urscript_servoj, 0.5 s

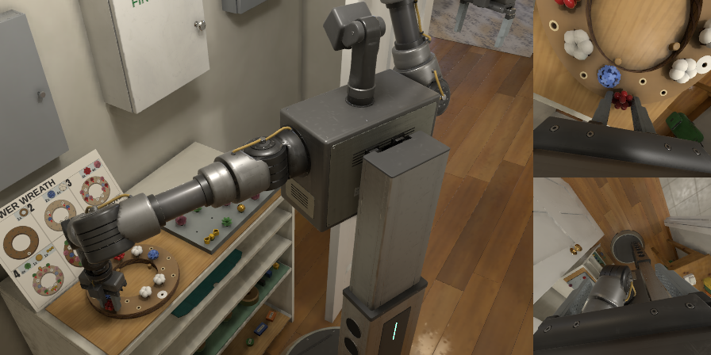R joints 158 -14 33 120 77 93 -162, 29 -372 1486, 2 11 -99, -100 -7 -3, 110. L joints 84 92 -119 96 -56 -3 42, 273 650 891, 0 0 -100, -77 -64 0, 33. Torso joints 841. Base. Camera -736 764 2031, 67 -42 -62, -55 -83 -3
servoj([2.7551, -0.2393, 0.5780, 2.0860, 1.3415, 1.6266, -2.8193]) # right
rq_move(0) # right
servoj([1.4639, 1.6098, -2.0683, 1.6739, -0.9687, -0.0542, 0.7393]) # left
rq_move(180) # left
set_torso([0.841])
set_base([0.000, 0.000, 0.0000])

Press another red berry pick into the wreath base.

servoj([2.7548, -0.2383, 0.5763, 2.0860, 1.3414, 1.6264, -2.8213]) # right
servoj([1.4635, 1.6084, -2.0680, 1.6737, -0.9683, -0.0542, 0.7405]) # left
rq_move(145) # left
set_base([0.000, 0.000, 0.0004])
